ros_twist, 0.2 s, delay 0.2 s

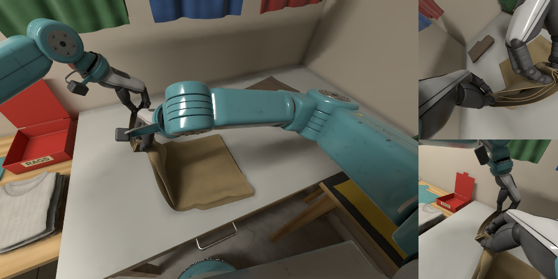R 423 93 1041, -5 43 -90, 98 21 4, 6, tips 15 43 124, 22 64 125, 4 65 125. L 553 117 1042, -2 13 -99, -42 90 13, 0, tips 17 -49 123, 22 -63 125, 5 -53 125. Base. Head -12 50. Camera 140 -14 1370, 63 -13 -77, -21 -98 0

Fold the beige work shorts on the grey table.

right_twist: {linear: {x: 0.000, y: 0.000, z: 0.000}, angular: {x: 0.00, y: 0.00, z: 0.00}}
right_gripper: {position: 0.000}
right_thumb: {thumb_x: 0.000, thumb_y: 0.000, thumb_z: 0.000}
right_index: {index_x: 0.000, index_y: 0.000, index_z: 0.000}
right_middle: {middle_x: 0.000, middle_y: 0.000, middle_z: 0.000}
left_twist: {linear: {x: 0.000, y: 0.000, z: 0.000}, angular: {x: 0.00, y: 0.00, z: 0.00}}
left_gripper: {position: 0.000}
left_thumb: {thumb_x: 0.000, thumb_y: 0.000, thumb_z: 0.000}
left_index: {index_x: 0.000, index_y: 0.000, index_z: 0.000}
left_middle: {middle_x: 0.000, middle_y: 0.000, middle_z: 0.000}
cmd_vel: {linear: {x: 0.050, y: -0.268}, angular: {z: 0.00}}
head: {pan: 0.00, tilt: 0.00}
